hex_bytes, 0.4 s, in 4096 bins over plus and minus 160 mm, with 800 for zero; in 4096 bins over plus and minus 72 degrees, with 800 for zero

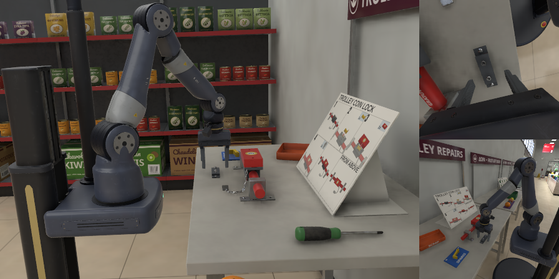R 5 404 1324, 0 100 1, -100 0 -1, 70. Base. Camera 432, -1 23 97, 100 4 0

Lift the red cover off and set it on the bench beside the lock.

7FF80479B7FF8067FC495800800800
